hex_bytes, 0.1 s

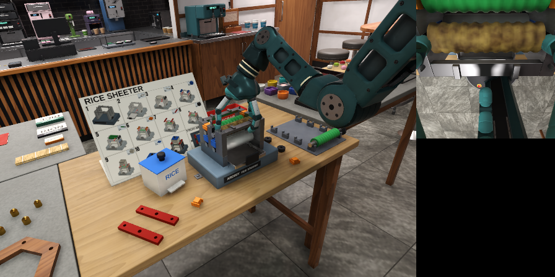R 83 341 689, 1 100 -1, 100 -1 4, 110, tips 0 -77 152, 68 39 152, -29 17 150. Base. Camera 1311, -3 48 87, 100 7 0

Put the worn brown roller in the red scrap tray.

7FF8007788008008005ED8008128098008008008177F87F7800800800
